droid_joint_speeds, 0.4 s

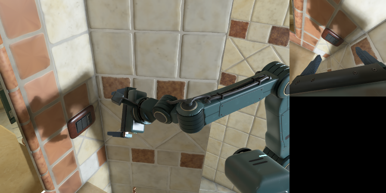R joints -56 18 86 59 23 139, 466 296 1257, 86 -12 -49, 31 -64 71, 110. Camera 72 730 1704, 45 -70 -56, -84 -54 -1

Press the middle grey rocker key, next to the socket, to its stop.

done
